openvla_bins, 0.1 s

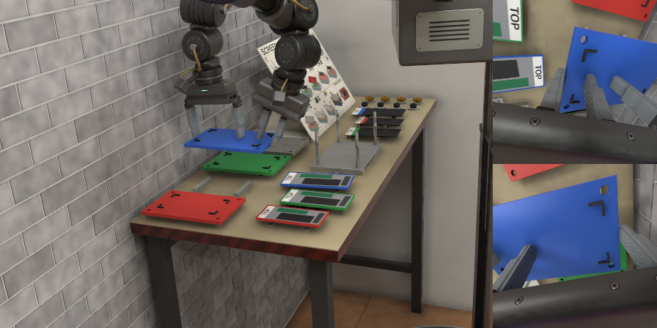R -67 -73 1465, 14 94 32, -88 -3 47, 110. L 49 -60 1402, -28 82 50, -85 -45 27, 27. Base. Camera 569, -9 -93 -35

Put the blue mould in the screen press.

128 128 129 128 128 128 255 128 128 128 128 128 128 57 121 128 119
